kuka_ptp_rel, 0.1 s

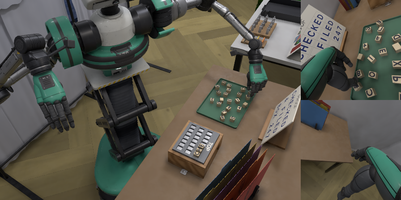R joints 23 71 24 139 80 -106 41, 352 -301 365, 0 0 -100, 100 0 0, 96, tips 15 -12 123, 21 106 124, 4 106 125, -13 107 122, -28 104 102. L joints 104 108 -122 96 119 -40 -58, 356 526 58, 1 0 -100, -89 45 -1, 17, tips 15 -25 124, 15 -69 125, 6 -44 74, -10 -40 66, -21 -40 59. Torso joints 270. Base. Camera 983 -316 954, -64 31 -70, 48 88 -5

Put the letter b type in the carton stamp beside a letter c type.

R: PTP_REL {A1 0.07, A2 0.12, A3 -0.16, A4 -0.05, A5 0.01, A6 0.12, A7 0.04}
L: PTP_REL {A1 0.26, A2 -0.33, A3 -0.62, A4 -0.56, A5 0.91, A6 -0.21, A7 -1.02}
L: GRIP(17.1)
